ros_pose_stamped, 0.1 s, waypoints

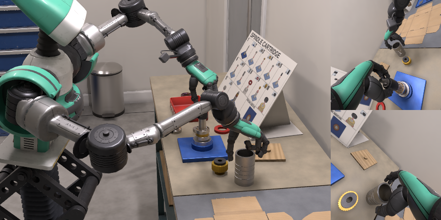R 646 -98 93, 0 0 -100, 92 39 0, 74, tips 15 2 124, 24 91 125, 6 92 125, -10 40 66, -21 39 59. L 513 87 169, 1 0 -100, -89 46 -1, 26, tips 15 -24 124, 24 -65 126, 6 -64 125, -10 -43 56, -22 -42 51. Camera 600 -1528 875, -12 91 -41, 99 12 -2
right_pose: {position: {x: 0.6463, y: -0.0978, z: 0.0929}, orientation: {x: -0.550, y: -0.835, z: -0.001, w: 0.002}}
right_gripper: {position: 0.0742}
right_thumb: {thumb_x: 0.0151, thumb_y: 0.0023, thumb_z: 0.1243}
right_index: {index_x: 0.0236, index_y: 0.0913, index_z: 0.1252}
right_middle: {middle_x: 0.0062, middle_y: 0.0917, middle_z: 0.1249}
right_ring: {ring_x: -0.0097, ring_y: 0.0398, ring_z: 0.0656}
right_little: {little_x: -0.0210, little_y: 0.0389, little_z: 0.0595}
left_pose: {position: {x: 0.5133, y: 0.0871, z: 0.1686}, orientation: {x: -0.521, y: 0.854, z: -0.003, w: 0.003}}
left_gripper: {position: 0.0258}
left_thumb: {thumb_x: 0.0151, thumb_y: -0.0240, thumb_z: 0.1244}
left_index: {index_x: 0.0237, index_y: -0.0654, index_z: 0.1257}
left_middle: {middle_x: 0.0059, middle_y: -0.0643, middle_z: 0.1252}
left_ring: {ring_x: -0.0099, ring_y: -0.0429, ring_z: 0.0555}
left_little: {little_x: -0.0219, little_y: -0.0416, little_z: 0.0510}

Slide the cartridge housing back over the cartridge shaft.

right_pose: {position: {x: 0.6466, y: -0.0977, z: 0.0927}, orientation: {x: -0.551, y: -0.835, z: -0.001, w: 0.003}}
right_gripper: {position: 0.0745}
right_thumb: {thumb_x: 0.0157, thumb_y: 0.0020, thumb_z: 0.1241}
right_index: {index_x: 0.0236, index_y: 0.0915, index_z: 0.1252}
right_middle: {middle_x: 0.0062, middle_y: 0.0919, middle_z: 0.1246}
right_ring: {ring_x: -0.0097, ring_y: 0.0408, ring_z: 0.0648}
right_little: {little_x: -0.0208, little_y: 0.0389, little_z: 0.0595}
left_pose: {position: {x: 0.5143, y: 0.0878, z: 0.1402}, orientation: {x: -0.520, y: 0.854, z: -0.001, w: 0.000}}
left_gripper: {position: 0.0112}
left_thumb: {thumb_x: 0.0170, thumb_y: -0.0439, thumb_z: 0.1191}
left_index: {index_x: 0.0226, index_y: -0.0541, index_z: 0.1227}
left_middle: {middle_x: 0.0058, middle_y: -0.0564, middle_z: 0.1221}
left_ring: {ring_x: -0.0100, ring_y: -0.0431, ring_z: 0.0552}
left_little: {little_x: -0.0212, little_y: -0.0407, little_z: 0.0519}
